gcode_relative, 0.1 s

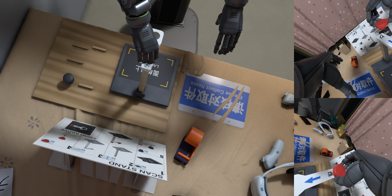R 616 -147 381, 0 0 -100, 85 52 0, 30, tips 13 16 104, 18 60 106, 3 58 105, -11 53 102, -23 54 92. L 543 62 398, 0 0 -100, -100 0 0, 81, tips 13 10 103, 18 -89 104, 3 -90 105, -11 -90 102, -24 -88 86. Base. Camera 1013 -186 1164, -31 6 -95, -8 99 9

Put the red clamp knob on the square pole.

T1 G91 G1 X0.5 Y1.2 Z-4.1 A0.0 B0.0 C0.0 S15.6
